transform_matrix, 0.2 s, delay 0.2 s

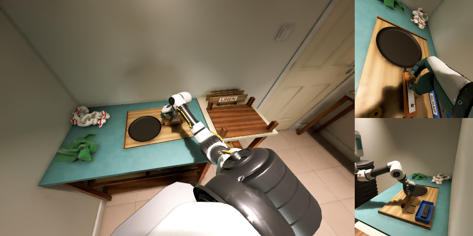R 531 -347 874, -1 -1 -100, 82 57 -1, 18, tips 14 31 124, 23 63 124, 6 63 123, -10 42 56, -22 42 51. Base. Head -38 47. Camera 60 -55 1493, 53 -42 -74, -62 -79 1
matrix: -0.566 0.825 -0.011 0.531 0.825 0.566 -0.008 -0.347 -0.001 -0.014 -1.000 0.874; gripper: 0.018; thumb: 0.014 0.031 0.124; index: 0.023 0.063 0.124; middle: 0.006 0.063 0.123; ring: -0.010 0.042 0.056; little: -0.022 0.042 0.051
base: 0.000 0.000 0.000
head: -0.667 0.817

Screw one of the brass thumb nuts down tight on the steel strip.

matrix: 0.302 0.953 -0.004 0.533 0.953 -0.302 0.000 -0.346 -0.001 -0.003 -1.000 0.875; gripper: 0.003; thumb: 0.016 0.045 0.120; index: 0.023 0.058 0.123; middle: 0.006 0.060 0.122; ring: -0.011 0.042 0.056
head: -0.665 0.816
